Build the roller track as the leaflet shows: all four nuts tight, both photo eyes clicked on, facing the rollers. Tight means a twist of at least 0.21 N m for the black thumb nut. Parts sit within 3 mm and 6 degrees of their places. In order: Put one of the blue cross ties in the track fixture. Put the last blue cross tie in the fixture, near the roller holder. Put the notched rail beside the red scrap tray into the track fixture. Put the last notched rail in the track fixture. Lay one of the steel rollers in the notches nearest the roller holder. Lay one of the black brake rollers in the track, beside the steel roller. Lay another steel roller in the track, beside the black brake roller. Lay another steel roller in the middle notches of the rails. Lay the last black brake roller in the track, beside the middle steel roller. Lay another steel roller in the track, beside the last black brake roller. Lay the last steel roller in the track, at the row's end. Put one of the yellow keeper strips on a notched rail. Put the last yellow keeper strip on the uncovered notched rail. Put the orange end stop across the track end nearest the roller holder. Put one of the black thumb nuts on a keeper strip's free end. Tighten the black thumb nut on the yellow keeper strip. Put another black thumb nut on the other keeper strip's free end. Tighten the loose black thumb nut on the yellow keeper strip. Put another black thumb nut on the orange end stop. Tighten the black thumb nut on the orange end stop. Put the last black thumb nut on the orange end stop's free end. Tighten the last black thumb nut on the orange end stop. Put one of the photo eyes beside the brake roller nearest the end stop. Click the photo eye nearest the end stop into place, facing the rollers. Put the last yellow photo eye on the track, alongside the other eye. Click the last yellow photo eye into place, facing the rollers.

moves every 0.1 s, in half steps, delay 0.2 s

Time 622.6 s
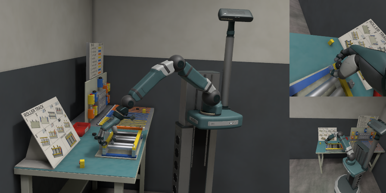C511 R457639627499600500410499455036t516524624i524572625m508579627e546536676

R455500477500500500500i499493499m500498499
R482502449500494500500i500498500m500501500
R511500448500492500500
R527498447499490502500i500501500
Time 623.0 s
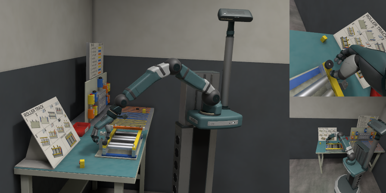C511 R448639629500600500409500458032t515523624i524570625m506570625e542540677

R537500450499492502500t510502501i500501500
R554500474500494500500t514508500
R554502510t509508499
R519498546500506500500t501502500
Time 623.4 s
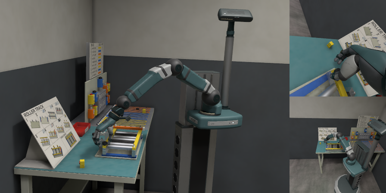C511 R454639620500600500412500453036t513520625i524571625m507571625e543541673

R483498563500512500500t498499500
R467502571500514500500
R458502566500512500500t498499500m498492499
R450500527m498492499
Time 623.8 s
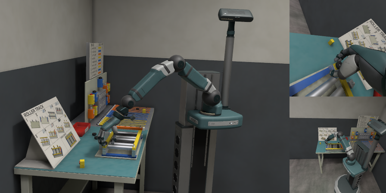C511 R457639627500600500410500455037t516523624i524571625m509579626e546536675

R452500480501500498500i498493499m499498500
R480504451501494498500i499498500
R510500446500492500500m500501500
R527498447499490502500i500501500
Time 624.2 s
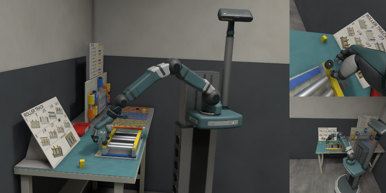C511 R448639629501600500409501458033t515522624i524570625m506570625e542541677

R527500457t510502501
R521498499499500502500t516507501
R514498534t513510500
R507498536503500502500t502504500
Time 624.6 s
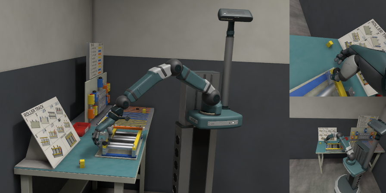C511 R452639621500600500411500453038t512518625i523571625m506571625e543542673

R503500512506490505500t497500500
R500500497512480507500
R502500497515474510500
R504498498516472512500
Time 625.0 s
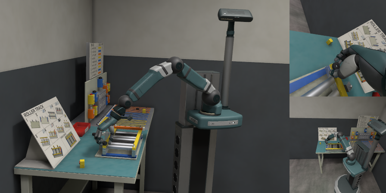C511 R454639626497600503413499451032t517524625i523571625m506571625e544538675

R504500495517470514500
R504500495517470514500
R504500495516474512500
R502500497511482509500
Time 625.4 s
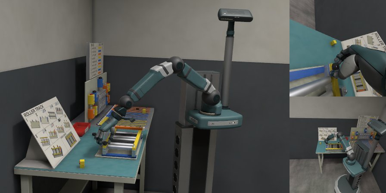C511 R454639626487598514425499434033t516523625i523571625m506571625e545538675

R501500498506488505500
hold
hold
R502500501500500500500
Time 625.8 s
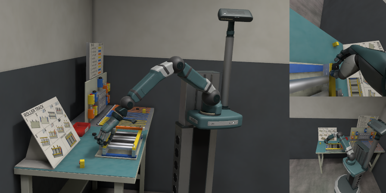C511 R454639626479596518433500425033t516523625i523571625m506571625e546538674

hold
Rt500505500i500496500m500495500
R500502500
Rt500505500i500496500m500495500
Rt499500500i500496500m500495500
R499500502498502499500i500496500m501500500
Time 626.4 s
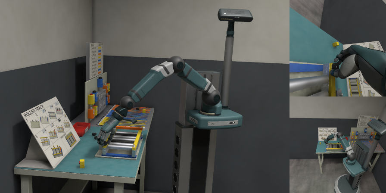C511 R454639626479596518434500425027t516526625i523568625m506567625e546538674

R499500502497506498500i500496500
R499500502491514495500i500496500
R498500503485522493500t501513497i500495499m499493498
R498500503480528489500t503528491i498489496m499486495
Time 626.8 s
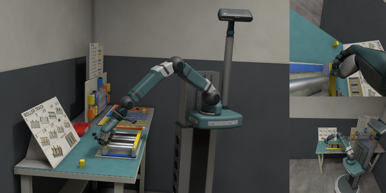C511 R454639626480596518432500427025t515526625i523564625m507566626e546538674

R498498503479530488500t505537484i497484493m499482492
R498498503478532490500t505530488i498486495m499486494
R496498505478532490500t505528489i498488495
R495498506478532490500t506531487i498486495m499484493
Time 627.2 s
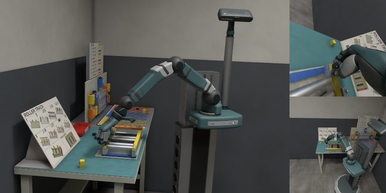C511 R454639626489599509420496440019t513529624i523562625m507564625e545538675

R495498506478532490500t506534485i497485494m499482492
R495498506478532490500t507538482i497483493m499480491
R497498507478532490500m498480490
R495498509478532490500
